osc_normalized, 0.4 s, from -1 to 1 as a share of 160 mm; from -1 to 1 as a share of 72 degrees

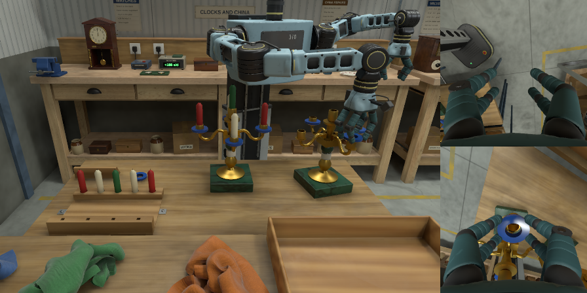R 523 -26 233, -3 0 -100, 0 -100 0, 33, tips 19 -25 130, 19 25 131, -19 28 131, -19 -28 131. L 261 472 311, 0 0 -100, 57 82 0, 52, tips 19 34 131, 19 -34 131, -19 -34 131, -19 34 131. Base. Camera 1092 -750 574, -81 41 -42, 45 89 1

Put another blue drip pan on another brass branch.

[-0.003, 0.004, -0.037, 0.000, 0.000, 0.000, 0.66, 0.000, 0.000, 0.000, 0.000, 0.005, 0.000, 0.000, 0.000, 0.000, 0.000, 0.000, 0.000, 0.000, 0.000, 0.000, 0.000, 0.000, 0.000, 0.07, 0.000, 0.000, 0.000, 0.000, 0.000, 0.000, 0.000, 0.000, 0.000, 0.000, 0.000, 0.000, 0.000, 0.000, 0.000]
